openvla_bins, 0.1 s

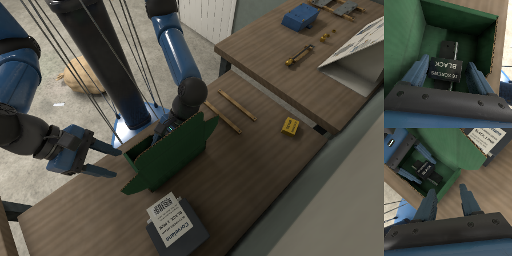R -199 88 465, 60 42 68, -4 87 -49, 46. L -89 76 591, -41 75 52, -68 -63 38, 74. Base. Camera 586, -3 -49 -87

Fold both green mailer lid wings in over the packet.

128 141 120 126 136 130 125 130 119 119 128 127 125 124 128 128 128
